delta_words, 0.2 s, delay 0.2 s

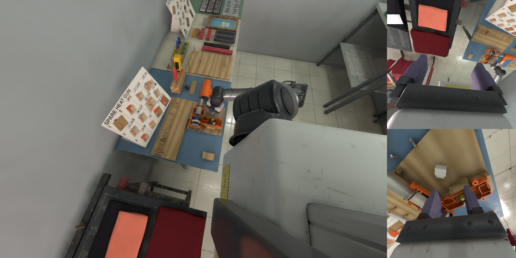R 133 768 427, 0 100 -2, 80 -1 -60, 50. L -310 190 -122, 0 100 0, 17 0 98, 94. Base. Head -80 69. Camera 1711, 0 93 36, 100 0 0

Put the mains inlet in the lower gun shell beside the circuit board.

R left 2 down 13 away 29 tipaway 1 cw 18 L right 0 B500500500 E500500
